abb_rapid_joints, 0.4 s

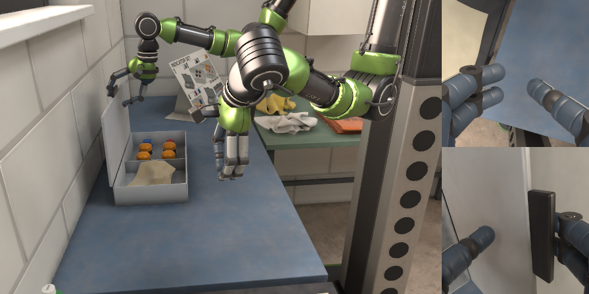R joints -9 27 78 0 -102 8, 727 -135 269, 69 1 -72, 72 0 69, 36, tips 0 -27 146, 12 26 147, -12 26 147. L joints 35 2 114 48 -114 91, 444 366 263, 14 0 -99, 29 -96 4, 19, tips 0 19 145, 12 -17 146, -12 -17 146. Torso joints 797. Base. Camera 498 1004 594, -7 -91 -41, -100 8 -1
T_ROB_R: MoveAbsJ [-8.8,27.4,78.3,-0.4,-101.6,8.2], vmax, fine, tool0;
T_ROB_R: g_MoveTo 35.7;
T_ROB_R: Set_thumb [0.0,-26.8,145.7];
T_ROB_R: Set_index [11.5,25.8,146.7];
T_ROB_R: Set_middle [-11.5,26.1,146.6];
T_ROB_L: MoveAbsJ [34.5,1.9,114.0,47.8,-114.3,91.1], vmax, fine, tool0;
T_ROB_L: g_MoveTo 18.7;
T_ROB_L: Set_thumb [0.0,18.6,145.0];
T_ROB_L: Set_index [11.5,-17.3,146.3];
T_ROB_L: Set_middle [-11.5,-17.2,146.2];
Set_torso [797.5];
Set_base [0.0,0.0,0.0];

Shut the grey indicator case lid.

T_ROB_R: MoveAbsJ [-9.2,22.6,85.8,-0.4,-104.3,8.6], vmax, fine, tool0;
T_ROB_R: g_MoveTo 34.9;
T_ROB_R: Set_thumb [0.0,-27.1,145.5];
T_ROB_R: Set_index [11.5,25.3,146.6];
T_ROB_R: Set_middle [-11.5,25.5,146.4];
T_ROB_L: Set_thumb [0.0,19.4,145.6];
T_ROB_L: Set_index [11.5,-17.1,146.2];
T_ROB_L: Set_middle [-11.5,-17.1,146.3];
Set_base [-0.2,0.0,0.0];
